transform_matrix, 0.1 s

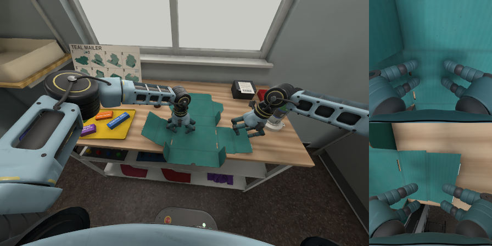R 472 -219 59, 0 20 -98, 1 -98 -20, 38, tips 19 -28 112, 19 26 110, -19 26 111, -19 -27 112. L 504 61 -1, 0 0 -100, 1 -100 0, 39, tips 19 27 112, 19 -27 112, -19 -28 112, -19 28 112. Base. Head 6 50. Camera 126 7 522, 63 6 -77, 10 -100 0
right matrix: 1.000 0.011 -0.004 0.472 0.011 -0.980 0.201 -0.219 -0.002 -0.201 -0.980 0.059; gripper: 0.038; thumb: 0.019 -0.028 0.112; index: 0.019 0.026 0.110; middle: -0.019 0.026 0.111; ring: -0.019 -0.027 0.112
left matrix: 1.000 0.006 -0.003 0.504 0.006 -1.000 -0.001 0.061 -0.003 0.001 -1.000 -0.001; gripper: 0.039; thumb: 0.019 0.027 0.112; index: 0.019 -0.027 0.112; middle: -0.019 -0.028 0.112; ring: -0.019 0.028 0.112
base: 0.000 0.000 0.000
head: 0.098 0.880

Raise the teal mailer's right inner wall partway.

right matrix: 1.000 0.012 -0.007 0.474 0.013 -0.978 0.208 -0.253 -0.004 -0.208 -0.978 0.037; gripper: 0.037; index: 0.019 0.026 0.111; middle: -0.019 0.025 0.110; ring: -0.019 -0.028 0.112
left matrix: 1.000 0.009 -0.001 0.503 0.009 -1.000 0.001 0.062 -0.001 -0.001 -1.000 -0.012; gripper: 0.040; thumb: 0.019 0.030 0.112; index: 0.019 -0.030 0.113; middle: -0.019 -0.032 0.114; ring: -0.019 0.034 0.114
